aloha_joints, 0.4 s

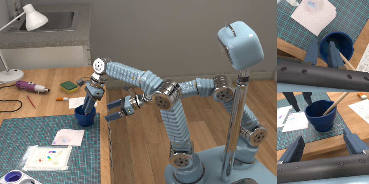R joints -87 51 -27 80 63 8 128, 325 464 64, 37 85 -39, 92 -40 1, 94. L joints 58 -9 27 85 -33 78 -118, 325 569 112, 2 42 -91, 100 5 4, 26. Torso joints 234. Camera -893 825 902, 80 -34 -50, -39 -92 0
[1.015, -0.164, 0.463, 1.483, -0.576, 1.366, -2.063, 0.27, -1.519, 0.884, -0.472, 1.388, 1.096, 0.145, 2.225, 1.00, 0.234]

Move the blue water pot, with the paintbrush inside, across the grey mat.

[1.008, -0.193, 0.482, 1.556, -0.671, 1.311, -2.063, 0.27, -1.522, 0.885, -0.479, 1.387, 1.095, 0.150, 2.231, 1.00, 0.234]
